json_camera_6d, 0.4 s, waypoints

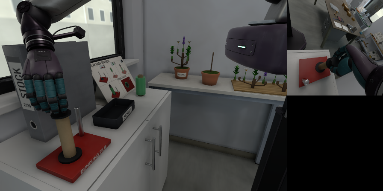R -212 21 402, 1 93 36, 49 31 -81, 34, tips 13 23 124, 21 72 125, 4 72 125, -13 66 121, -28 68 109. Base. Camera 344, -1 -93 -36
{"arm": {"position": [-0.212, 0.021, 0.402], "rotation": [0.871, -0.186, 0.455, 0.492, 0.307, -0.815], "gripper": 0.034, "thumb": [0.013, 0.023, 0.124], "index": [0.021, 0.072, 0.125], "middle": [0.004, 0.072, 0.125], "ring": [-0.013, 0.066, 0.121], "little": [-0.028, 0.068, 0.109]}, "base": [0.000, 0.000, 0.000]}

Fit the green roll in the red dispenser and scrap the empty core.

{"arm": {"position": [-0.211, 0.021, 0.402], "rotation": [0.912, -0.159, 0.379, 0.410, 0.324, -0.853], "gripper": 0.032, "thumb": [0.013, 0.022, 0.124], "index": [0.021, 0.072, 0.126], "middle": [0.004, 0.072, 0.125], "ring": [-0.013, 0.067, 0.121], "little": [-0.028, 0.069, 0.109]}, "base": [0.000, 0.000, 0.000]}
